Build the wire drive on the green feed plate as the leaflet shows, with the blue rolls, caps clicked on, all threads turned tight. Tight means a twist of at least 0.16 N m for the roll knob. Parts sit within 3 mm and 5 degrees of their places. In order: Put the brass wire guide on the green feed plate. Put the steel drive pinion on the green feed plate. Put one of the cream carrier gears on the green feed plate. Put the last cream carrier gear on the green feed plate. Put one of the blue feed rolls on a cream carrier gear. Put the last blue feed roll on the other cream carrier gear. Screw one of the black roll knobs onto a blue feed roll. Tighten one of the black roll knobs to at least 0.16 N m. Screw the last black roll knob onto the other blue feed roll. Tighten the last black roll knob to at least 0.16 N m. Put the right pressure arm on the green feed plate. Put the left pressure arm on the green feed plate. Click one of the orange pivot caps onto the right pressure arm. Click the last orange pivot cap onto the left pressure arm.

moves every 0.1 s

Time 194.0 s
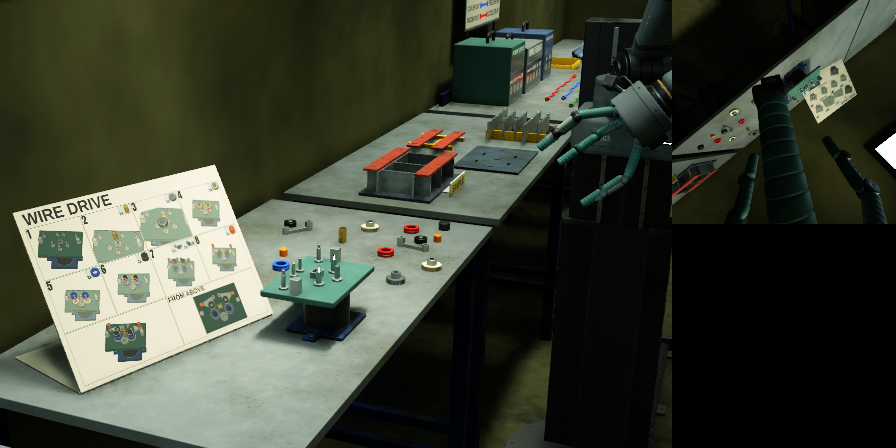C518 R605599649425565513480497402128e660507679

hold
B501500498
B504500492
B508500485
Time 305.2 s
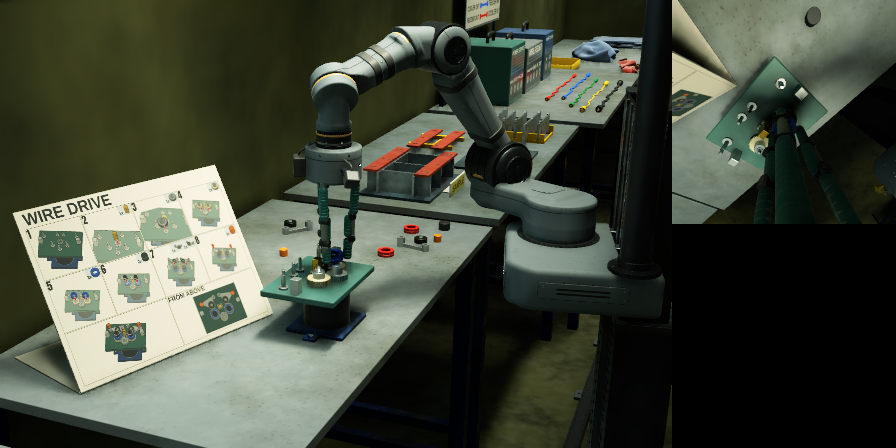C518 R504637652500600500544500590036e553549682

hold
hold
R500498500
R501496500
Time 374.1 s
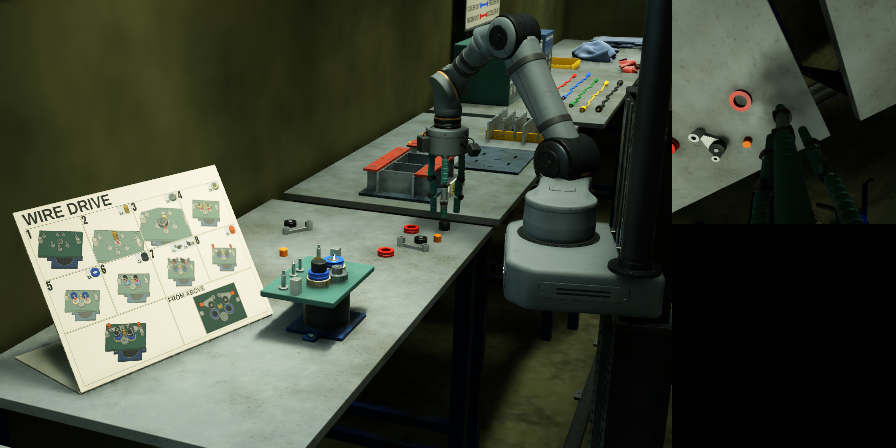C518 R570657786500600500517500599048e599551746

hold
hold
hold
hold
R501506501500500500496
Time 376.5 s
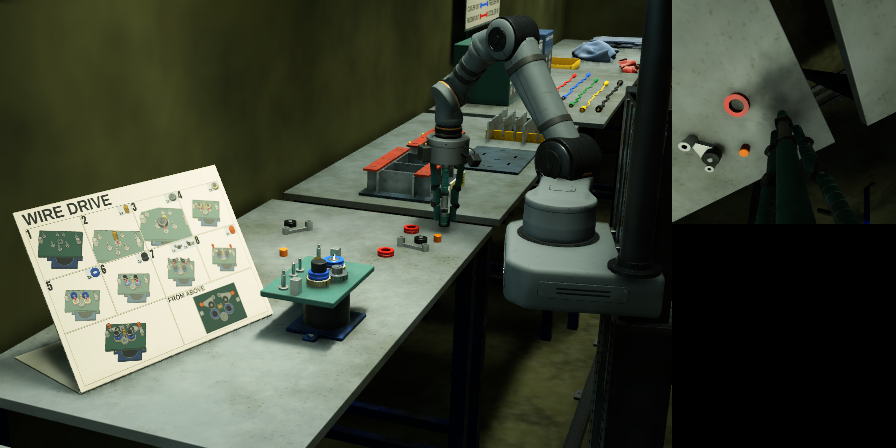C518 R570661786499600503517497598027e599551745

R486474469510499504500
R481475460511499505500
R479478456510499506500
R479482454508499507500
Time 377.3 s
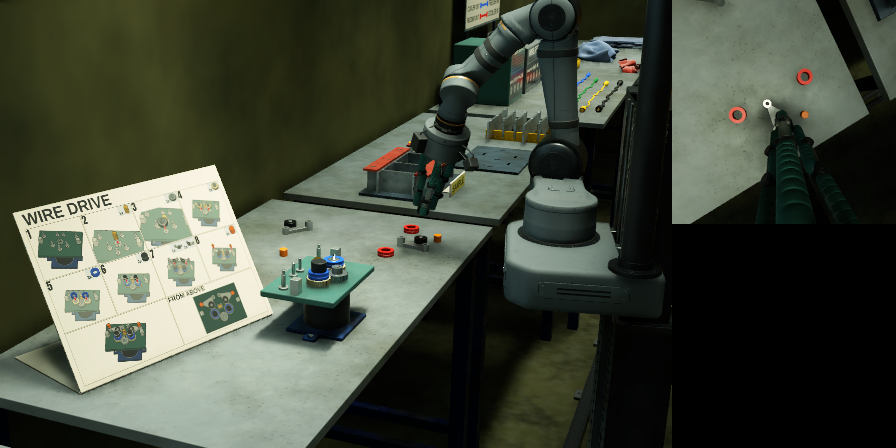C518 R553643749479593529517475595027e613537714

R476488452496498503500
R475489451494498502500
R475489451492498501500
R475489451492498500500
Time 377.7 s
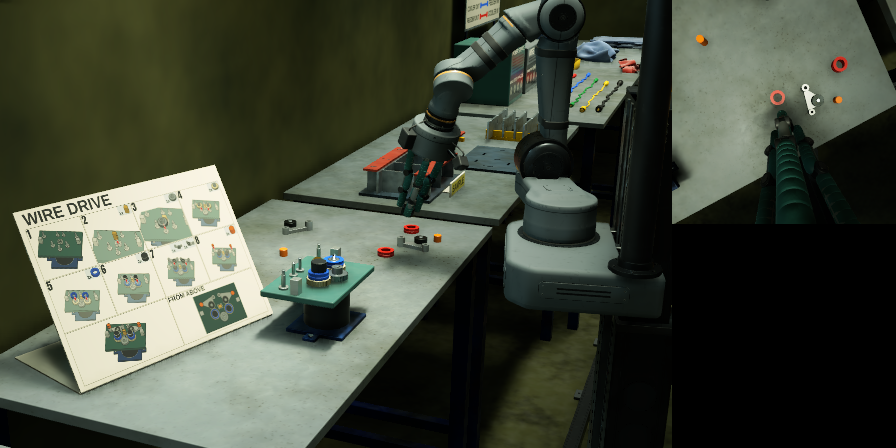C518 R543638728474594522515482597027e612537712

R475490451493498499500
R474490450493498499500
R474491450493498499500
R474491450494497499500e473503490
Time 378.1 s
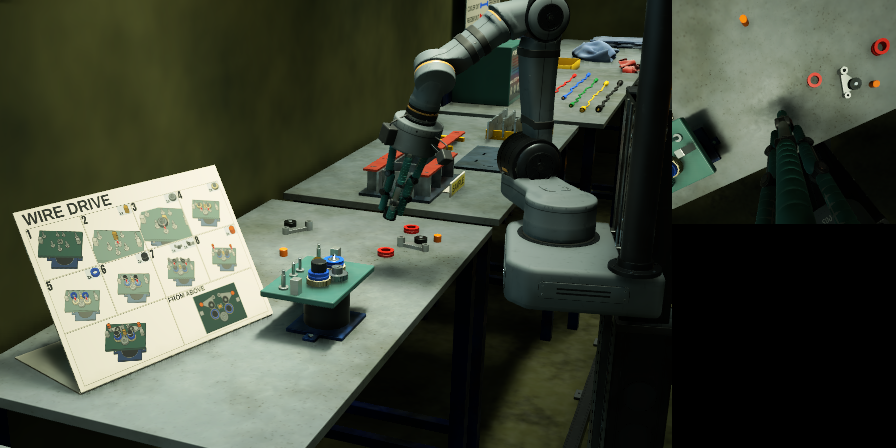C518 R533634707475596512512491599027e603537711

R474492450494498498500
R477493450494498498500
R474493451494498497500
R473494452495498494500
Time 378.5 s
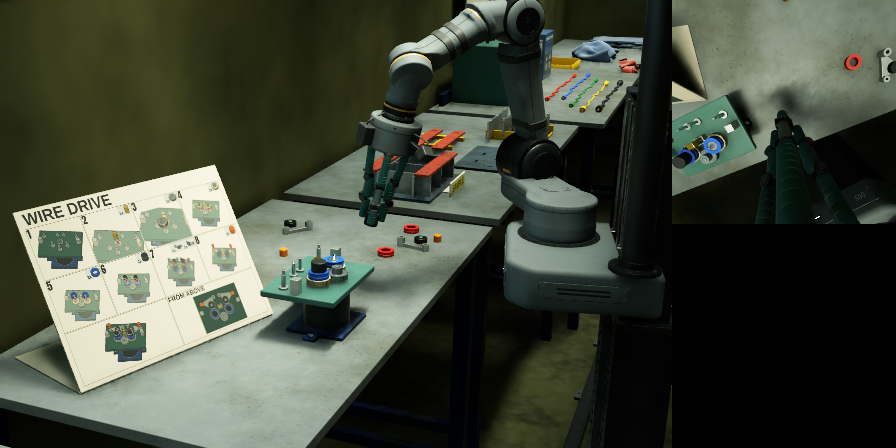C518 R522630686479598504508498600027e589539705

R474494452496499492500
R474495452498499490500
R475497452500499489500
R477499456500500491500
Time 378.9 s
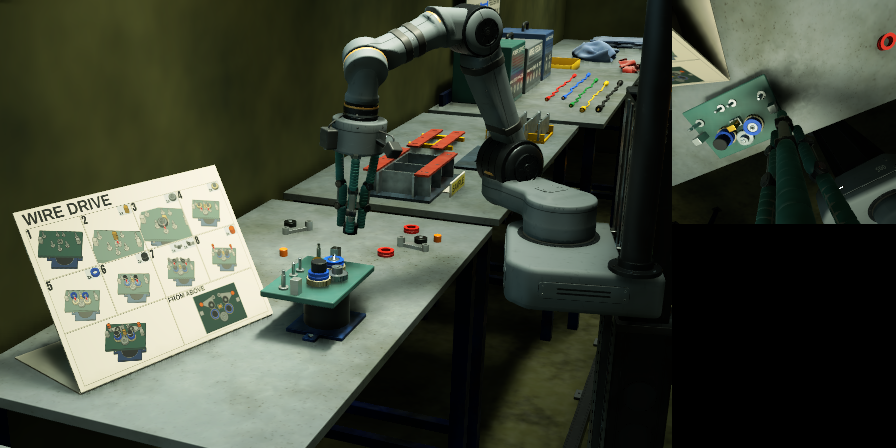C518 R511628665494600500507501600027e566543693

R480501462500500494500
R487506474
R492510485500500500500
R496509494
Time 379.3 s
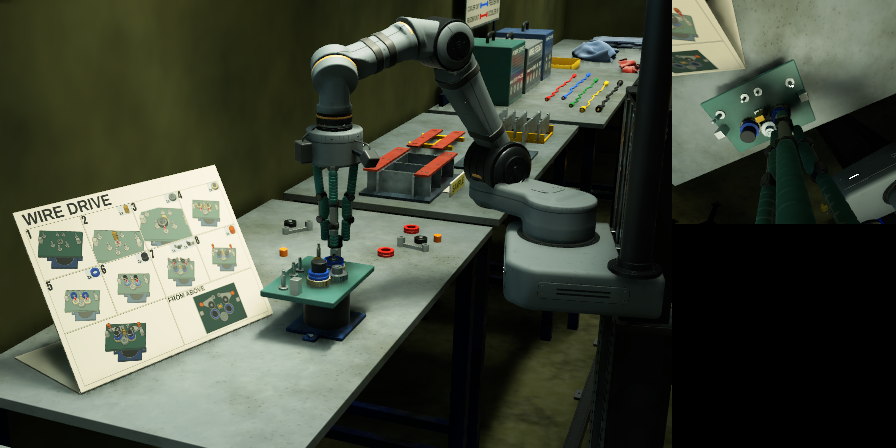C518 R505630652501600500507500600027e554548683

R499506499
hold
hold
hold
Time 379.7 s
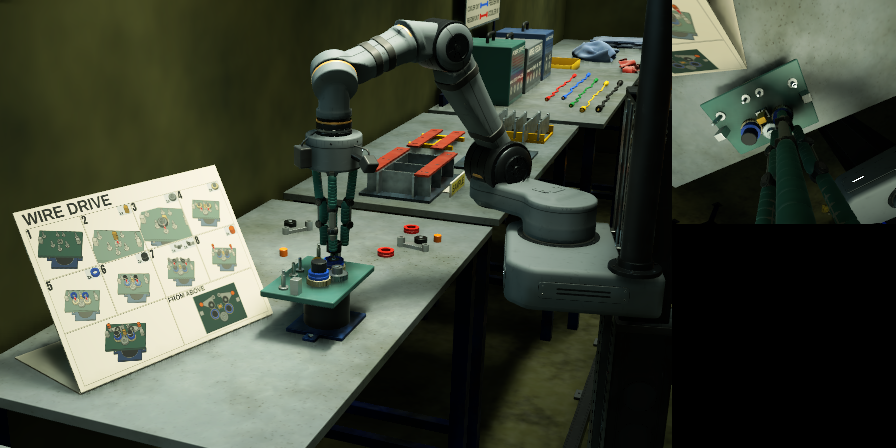C518 R505632652500600500507500600027e554548683

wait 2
R500501500
R499502499
R499504499
R500505499
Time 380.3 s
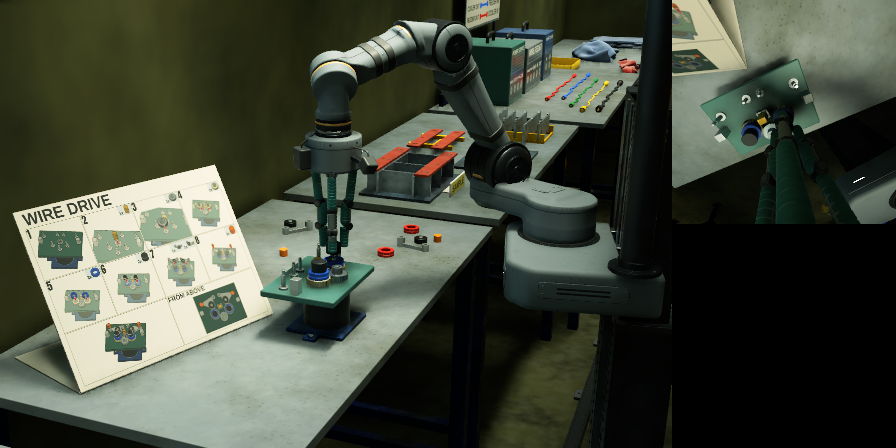C518 R504632652500600500507500600027e553548683

R501506500
R500505500
R499505500
hold
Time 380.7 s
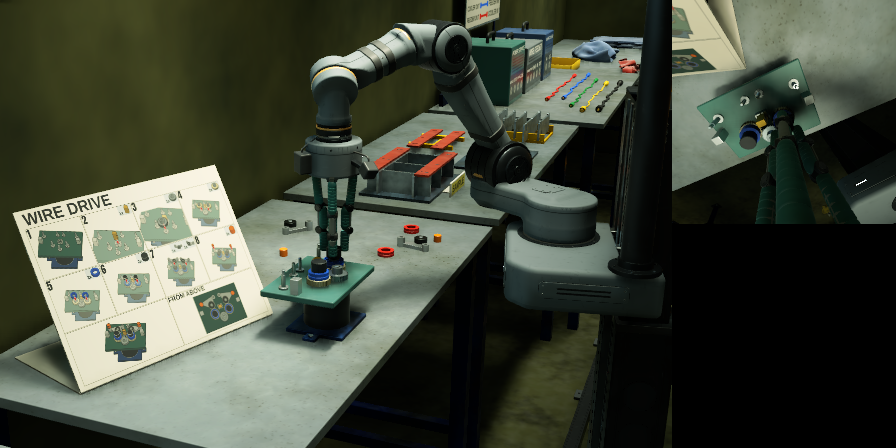C518 R505634652500600500507500600027e553549683

R500500499
hold
hold
hold
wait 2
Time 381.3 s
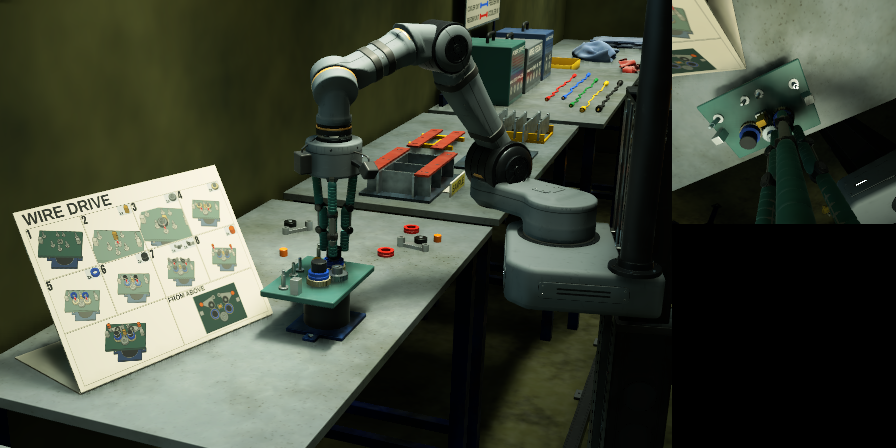C518 R505634652500600500507500600027e553549683

R499500499500521500500
R499500499500542501500
R499500499500551501500
R499500499500552501500
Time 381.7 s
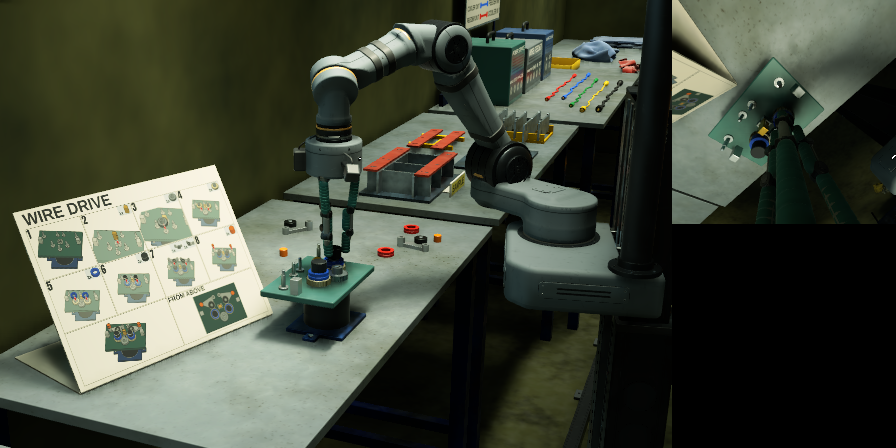C518 R505634652500600500545500589027e553549683

R499500499500552501500
R499500499500552501500
R499500499500552501500
R499500499500552501500e501504501
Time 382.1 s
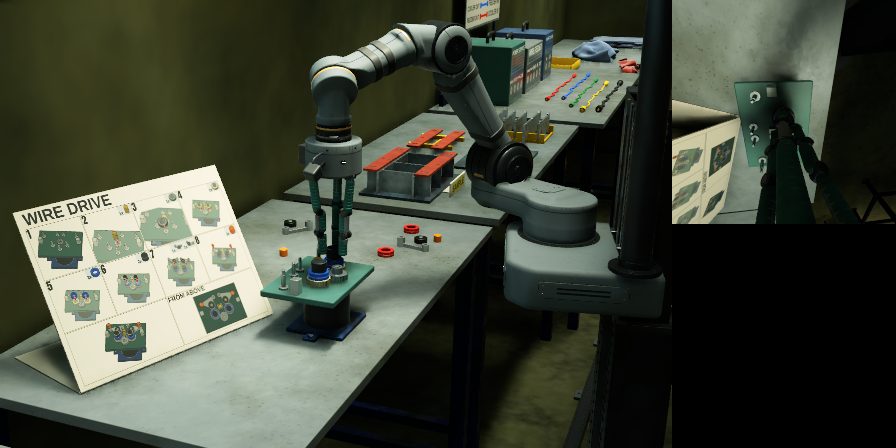C518 R505634652500600500597500524027e553549683

R499500499501552501500
R499500499501552501500
R499500499500552501500
R499500499500551501500
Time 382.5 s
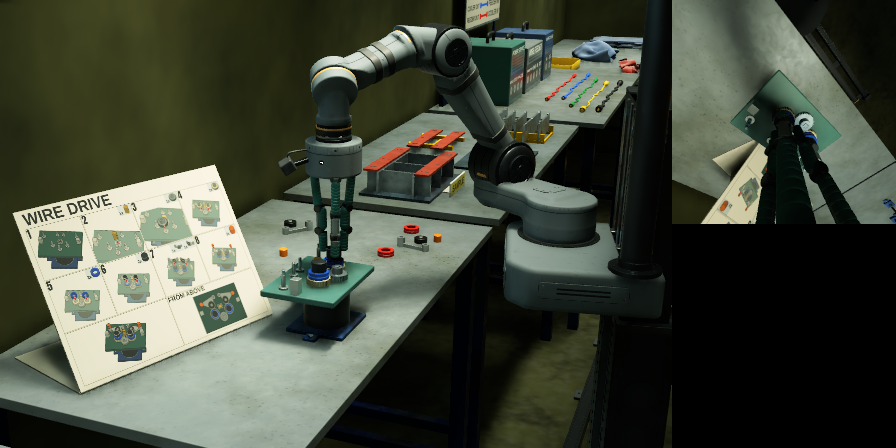C518 R505634652500600500586500450027e553550683

R499500499500551501500
R499500499500548501510
R499500499500531501508
hold
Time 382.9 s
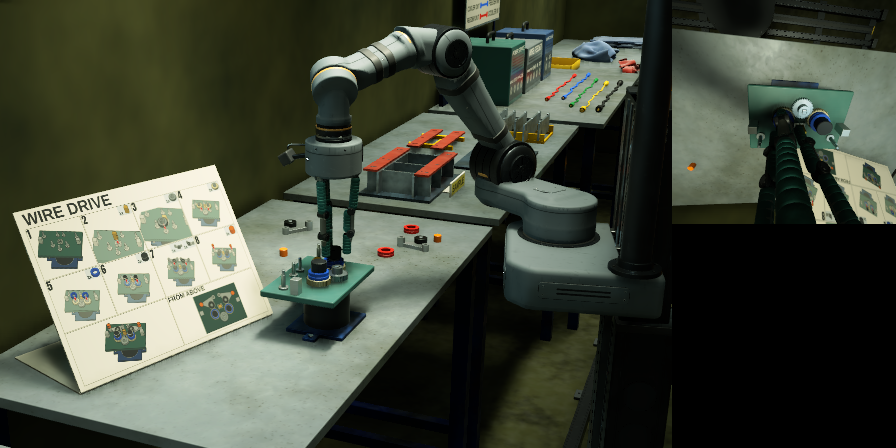C518 R505634652500600500539500408035e554551683

hold
R500500501500496500500
R500500500500477500500
R500500500500457500500e499503500
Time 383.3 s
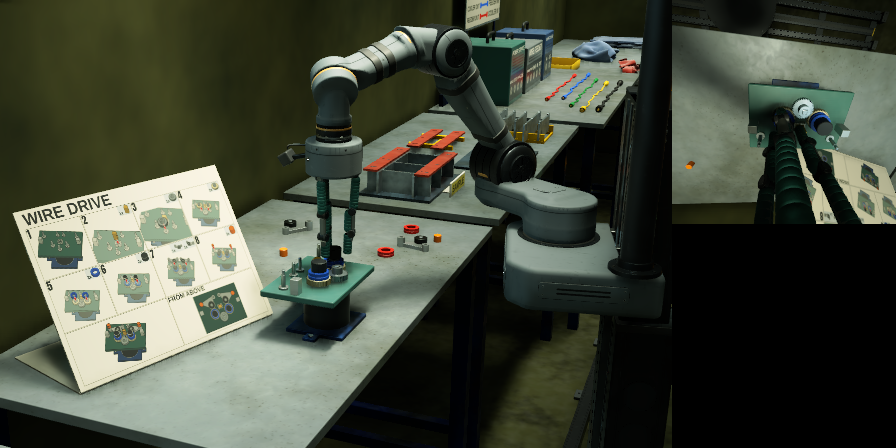C518 R504634652500600500550500414035e554550683

R500500500500447499500
R500500500500445499500
R500500500500445499500
R500500500500445500500
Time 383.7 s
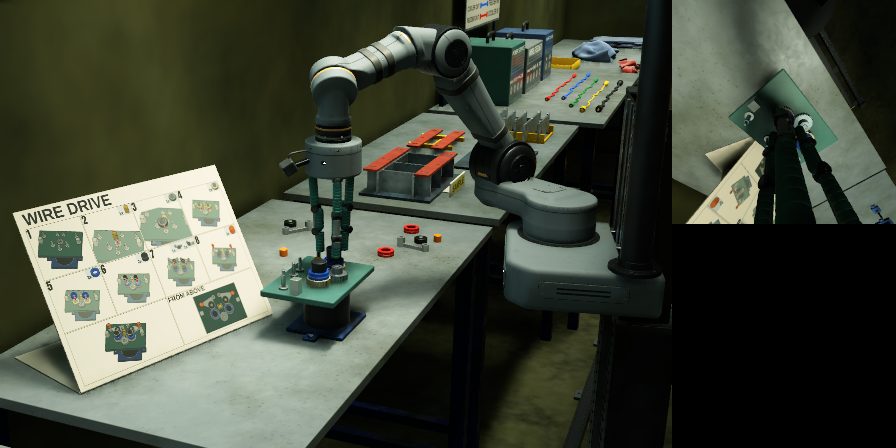C518 R504634652500600500594500466035e553550683

R500500500500445500500
R500500500500445499500
R499500500500445499500
R500500500500445499500
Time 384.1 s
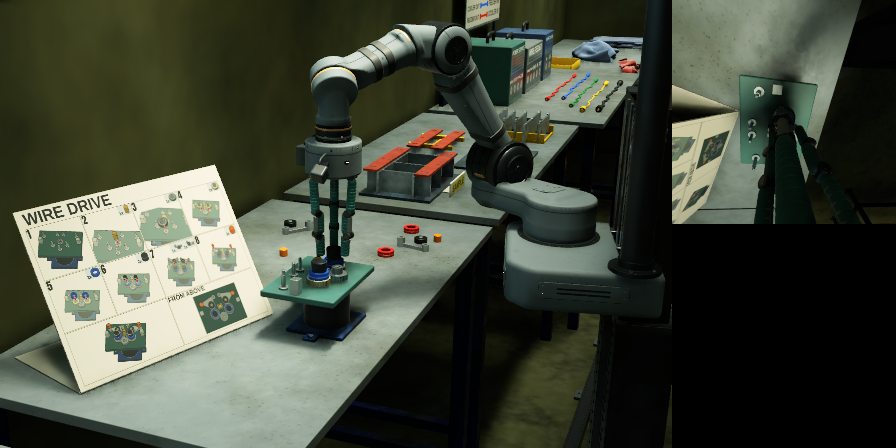C518 R504634652500600500583500555035e553549683

R501500500500445499500
R500500500500445499500
R500500500500445499500
R500500500500445499500
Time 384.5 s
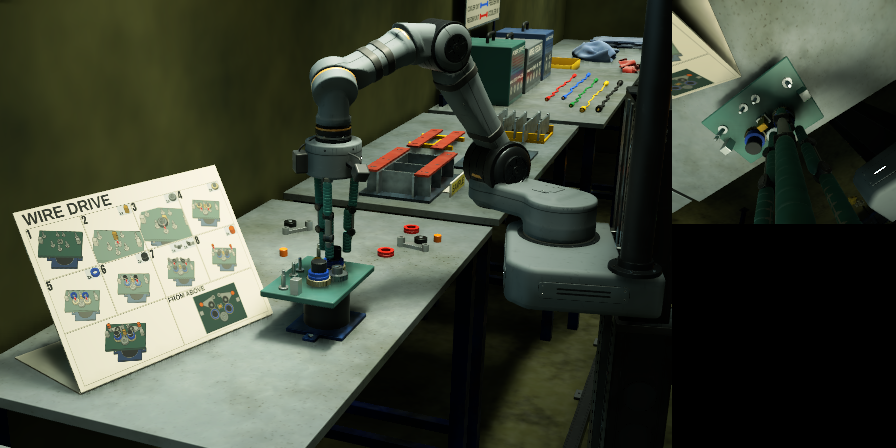C518 R504634652500600500516500599035e553548682

R500500500500445500500
R500500500500445500500e500502500
R500500500500445499500
R500500501500445499500
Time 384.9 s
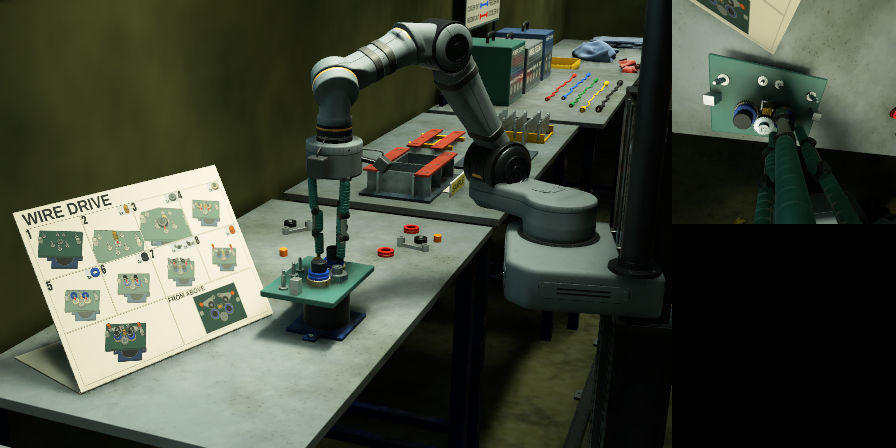C518 R505634652500600501439499579035e553548682

R500500500500446499500
R500500500500445499500
R500500500500445499500
R500500500500445499500
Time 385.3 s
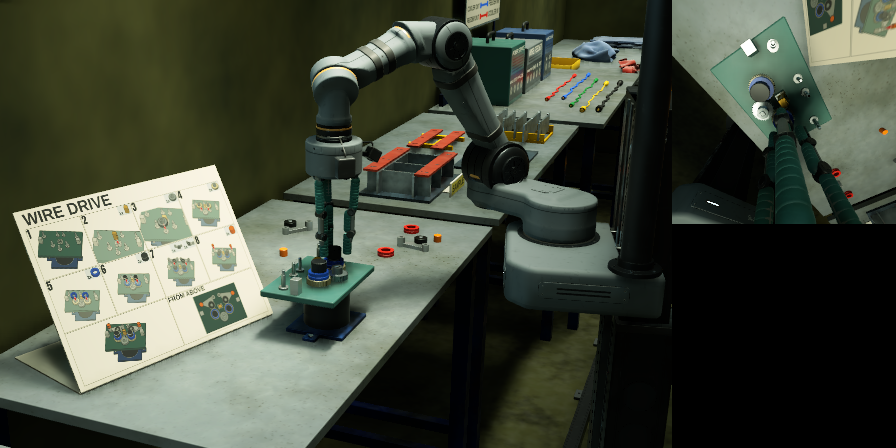C518 R504634652500600500400500509035e553547682

R500500500500445499500
R500500500500445499500
R500500500500445500500
R500500500500445500500
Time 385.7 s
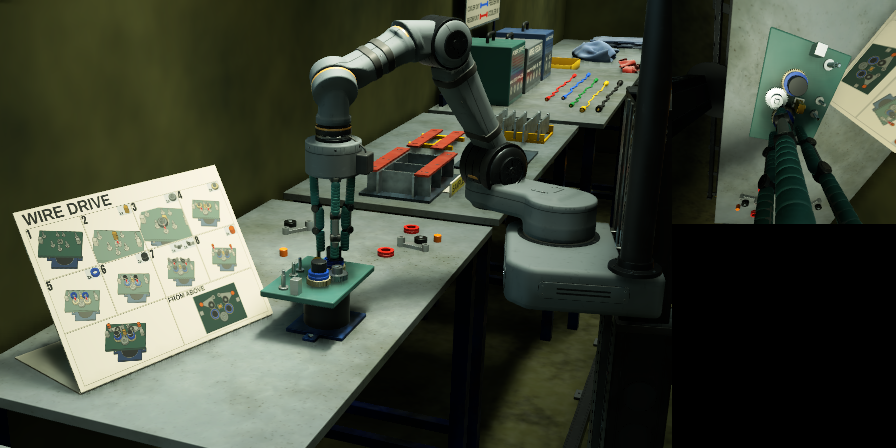C518 R504634652500600500425500433035e553546682

R500500500500445499500
R500500500500449499500e499502500
R500500500500468500500
hold
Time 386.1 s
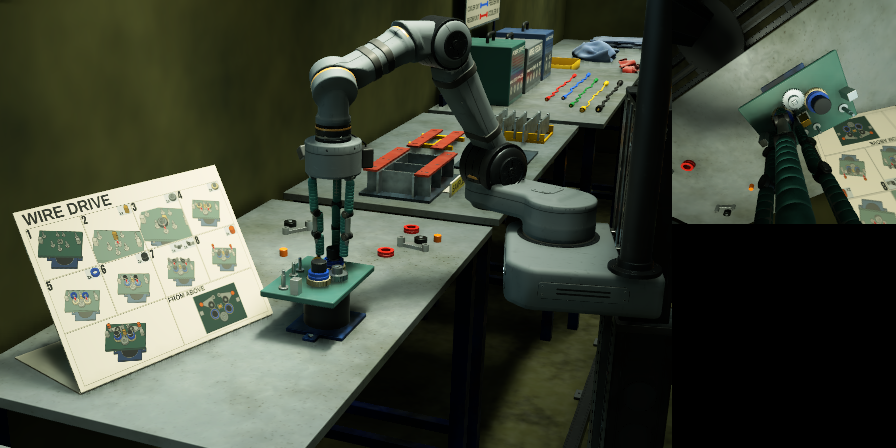C518 R504634652500600500484500401035e553547682

hold
R500500499500500500500
hold
R500500500
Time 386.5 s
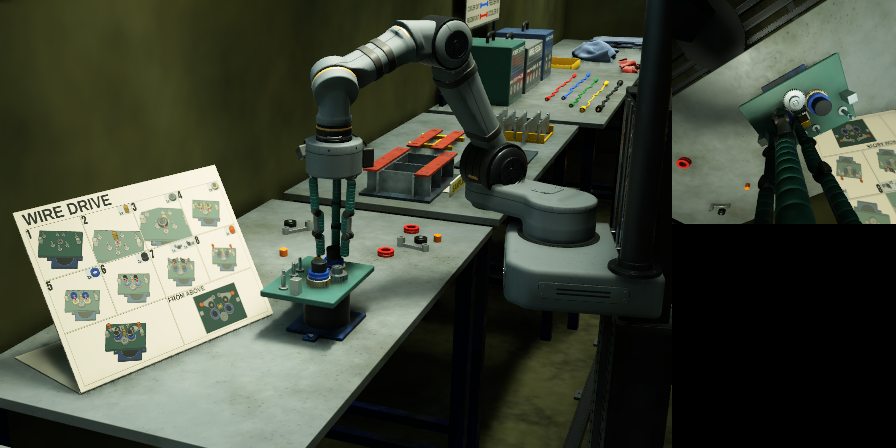C518 R505634652500600500486500401035e553546682

R500500500500504500482
R500500500500523500500
R500500500500544500500
R500500499500554501500
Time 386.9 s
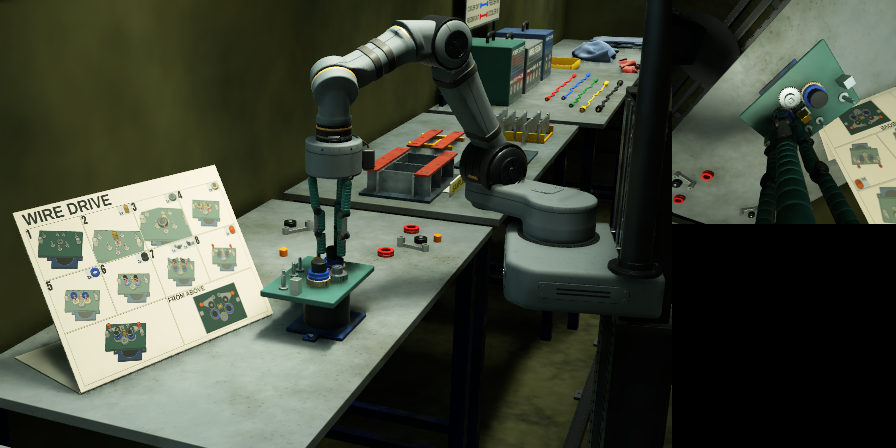C518 R505634652500600500454500411028e553546682

R500500499501556501500
R499500499500556500500
R499500499500556500500e499504501
R499500499500556501500
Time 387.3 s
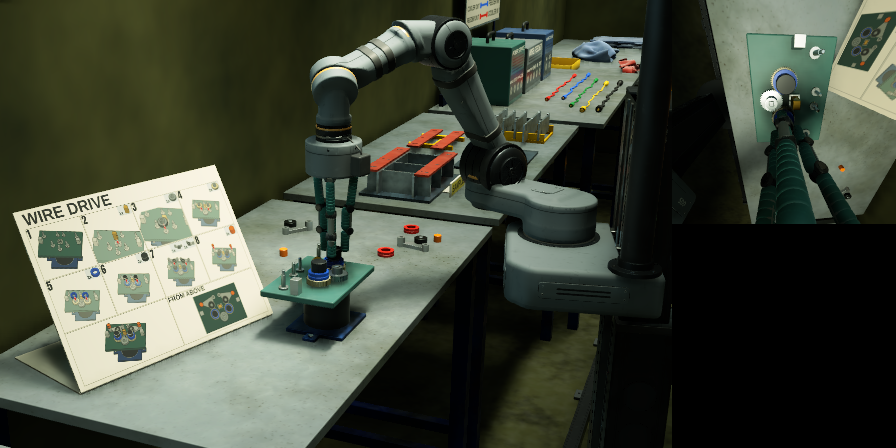C518 R505634652500600501403500474027e553547682

R499500499500556501500
R499500499500556501500
R499500499500556501500
R499500499500555501500
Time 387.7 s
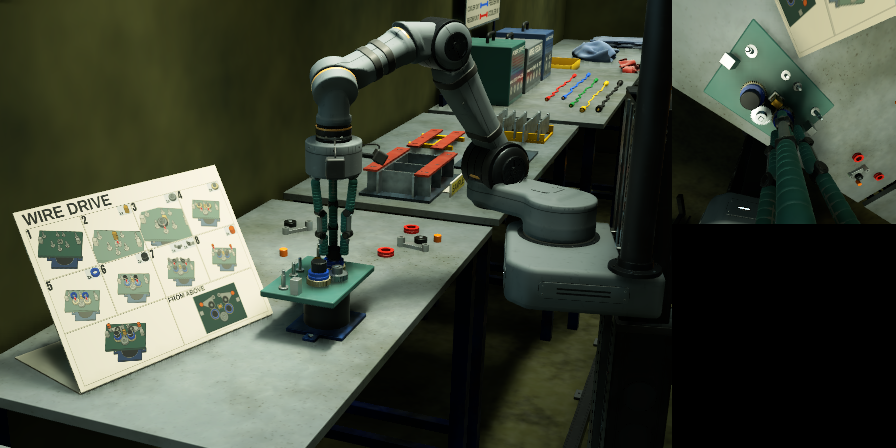C518 R505634652500600501411500546027e553547682

R499500499500556501500
R499500499500556501500e501505502
R499500499500556502500
R499500499500555502500
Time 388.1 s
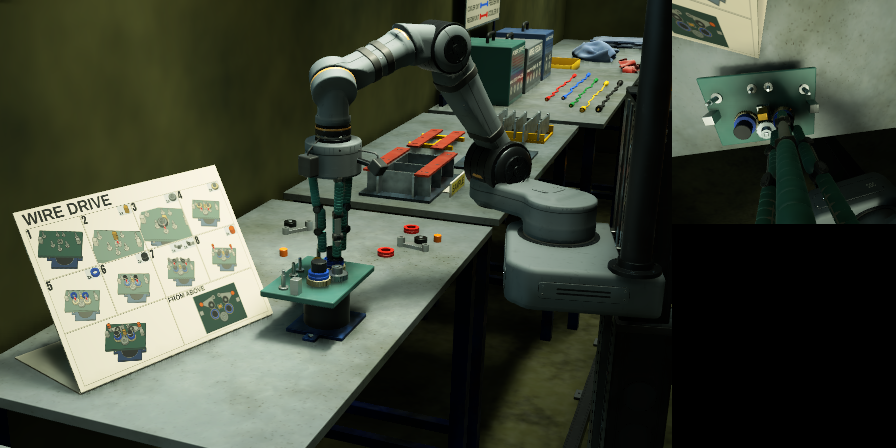C518 R505634652501600500474500597027e553549683

R499500499500556501500
R499500499500556501500
R499500499500556501500
R499500499501555501500
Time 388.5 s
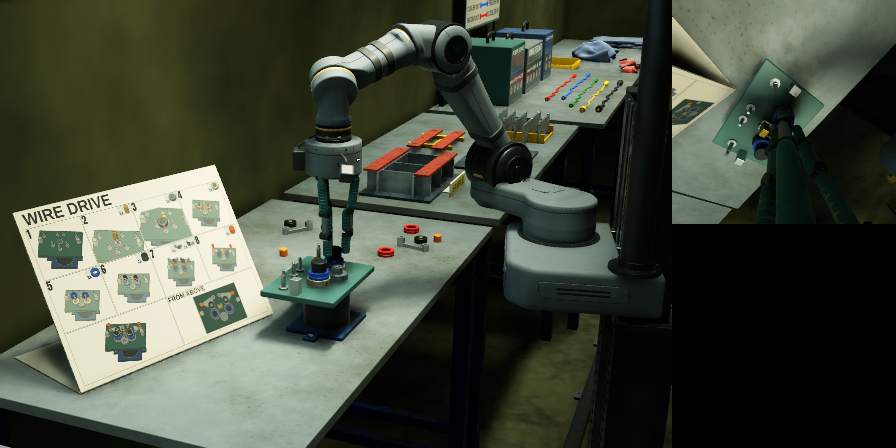C518 R505634652500600500554500584027e553549683

R499500499501556501500
R499500499501556502500
R499500499500556502500
R499500499500556501500e502504502
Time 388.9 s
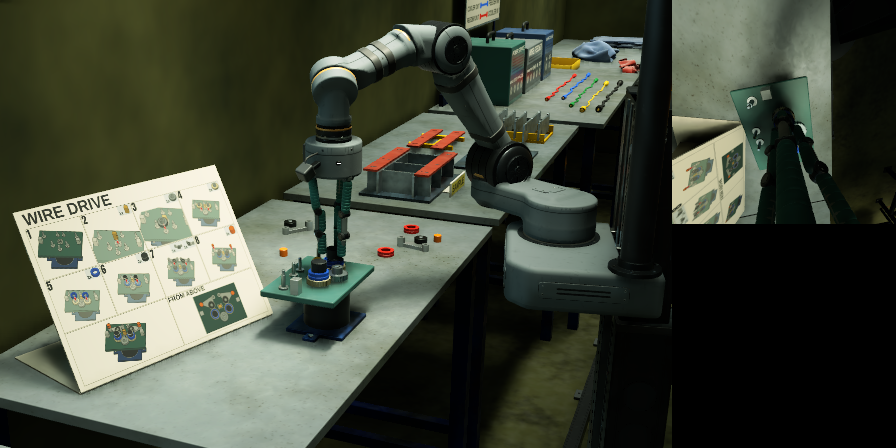C518 R505634652500600500600500506027e553549683

R499500499500552501510
R499500499500532501508
R500500499500512501500
hold
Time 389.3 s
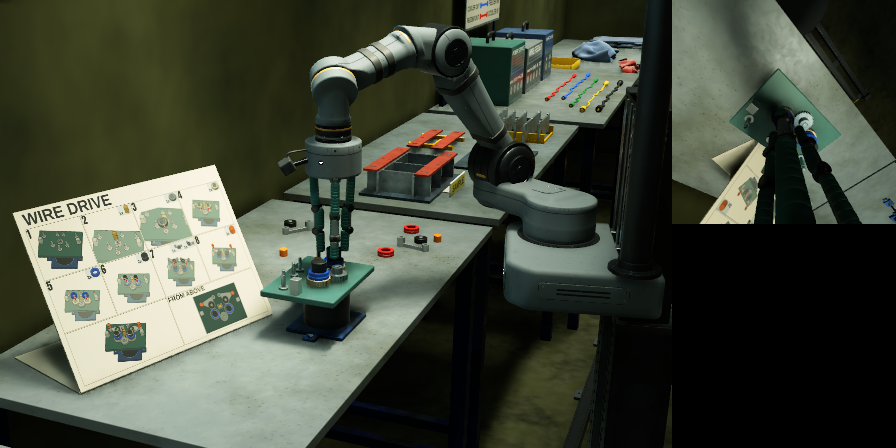C518 R504634651500600500591500457035e554550683

R500500501500496500500
R500500501500476499500
R500500500500456499500
R500500500500446500500
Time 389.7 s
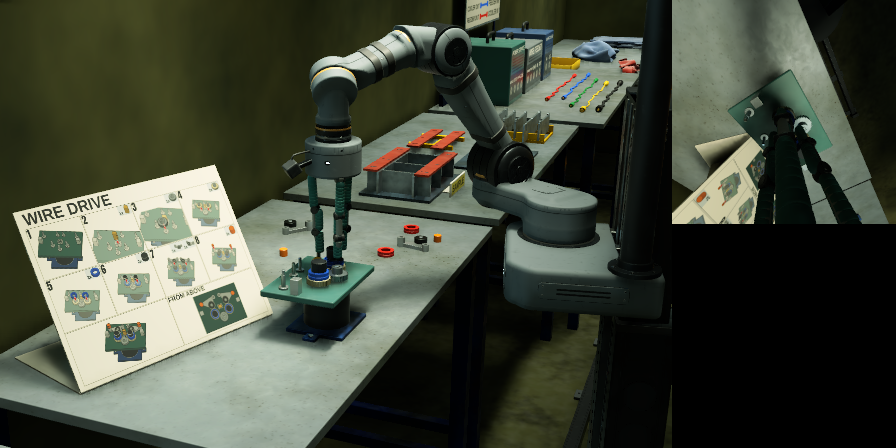C518 R504634652500600500599500490035e553550683

R500500500500444500500
R500500500500444499500
R500500500500444499500
R500500500500444499500
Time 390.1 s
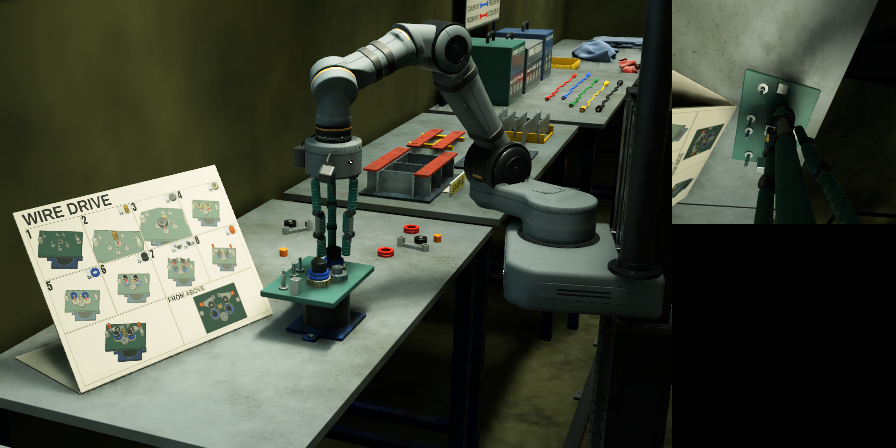C518 R504635652500600500574500567035e553548683

R500500500500444500500
R500500500500444500500
R500500500500445499500
R500500500500445499500e500502501
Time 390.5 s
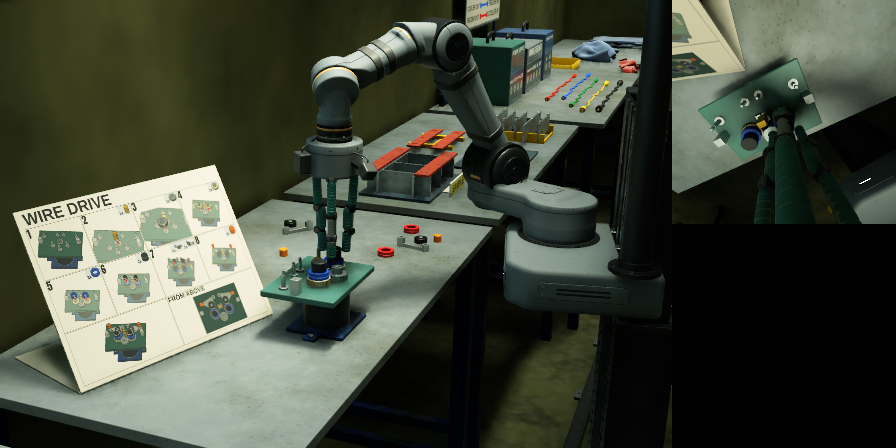C518 R504634652499600500501500600035e553548682

R500500500500444499500
R500499500500444499500
R500500500500444499500
R500500500500444499500
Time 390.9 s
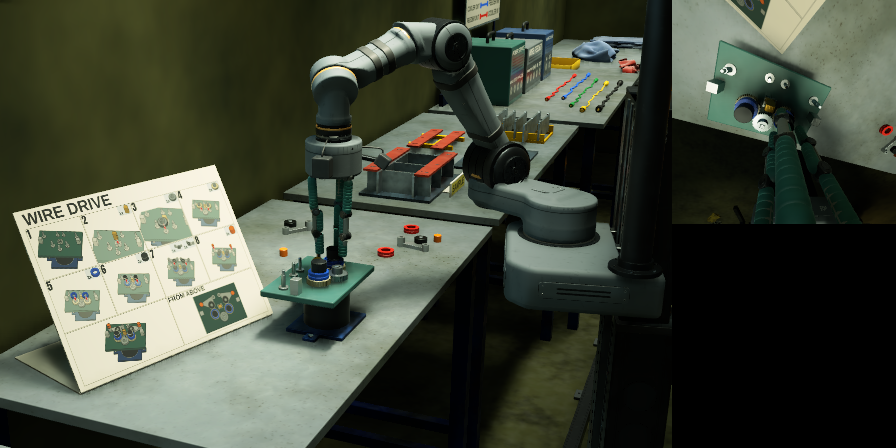C518 R504634652500600500426500567035e553548682

R500500500500445500500
R500500500500445500500
R500500500500444499500
R500500500500444499500
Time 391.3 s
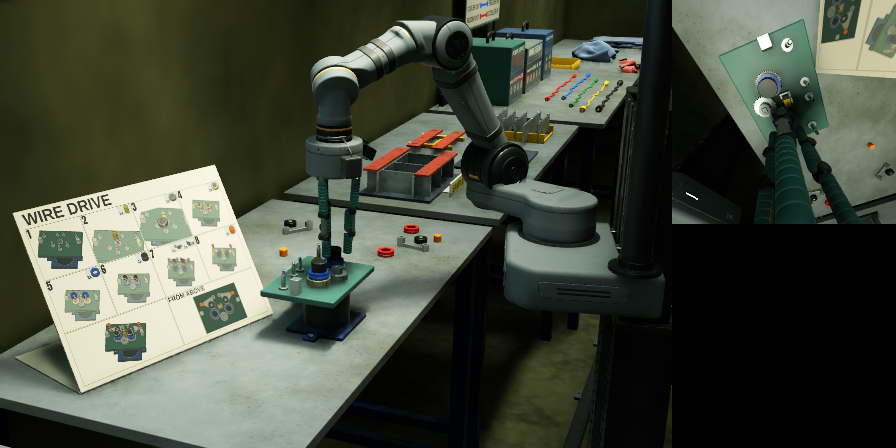C518 R504634652500600500400500491035e553547682

R500500500500444499500
R500500500500444500500
R500500500500448500500
R500500500501468500500
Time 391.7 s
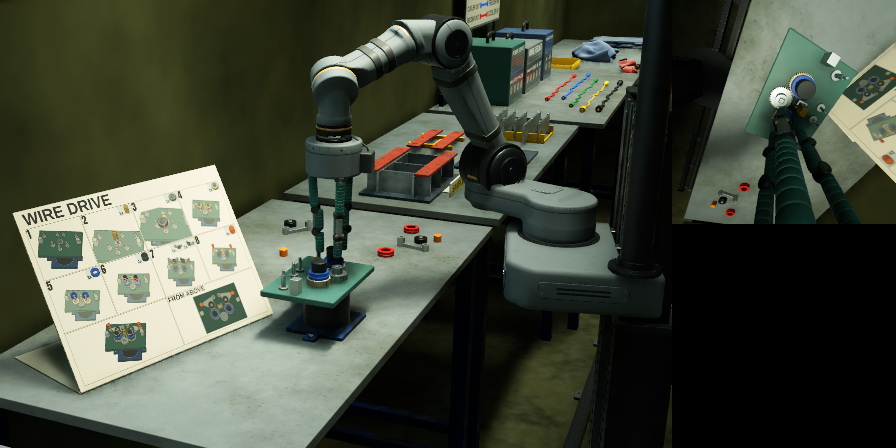C518 R504634652500600500438500421035e553546682

R500500500501489500500
R500500500500498500500
hold
hold
